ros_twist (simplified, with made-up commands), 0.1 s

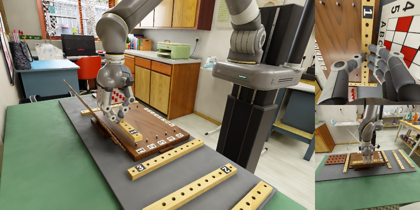R 658 -23 98, 0 0 -100, 99 14 0, 4, tips 0 -16 176, 30 11 178, 0 11 178, -30 11 178. Camera 817 528 362, -47 -80 -37, -87 49 6

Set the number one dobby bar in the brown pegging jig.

twist: {linear: {x: 0.013, y: 0.003, z: -0.035}, angular: {x: 0.00, y: 0.00, z: 0.00}}
gripper: {position: 0.000}
thumb: {thumb_x: 0.000, thumb_y: 0.000, thumb_z: 0.000}
index: {index_x: 0.000, index_y: 0.000, index_z: 0.000}
middle: {middle_x: 0.000, middle_y: 0.000, middle_z: 0.000}
ring: {ring_x: 0.000, ring_y: 0.000, ring_z: 0.000}
